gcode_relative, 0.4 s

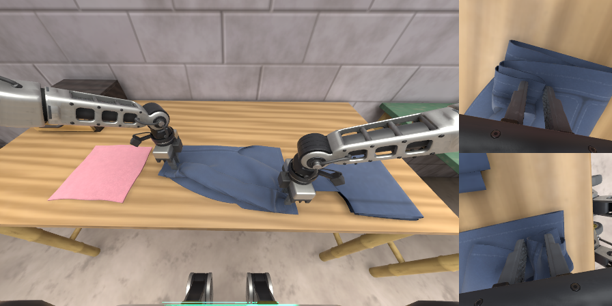R 339 -180 831, 0 0 -100, -100 1 0, 26. L 476 206 825, 0 0 -100, 100 -2 0, 23. Base. Head 0 48. Camera 119 0 1280, 67 0 -74, 0 -100 0

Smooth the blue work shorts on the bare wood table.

T1 G91 G1 X-0.3 Y-0.1 Z-0.5 A0.0 B0.0 C0.0 S12.4
T2 G91 G1 X-4.6 Y0.0 Z-0.2 A0.0 B0.0 C0.0 S11.6
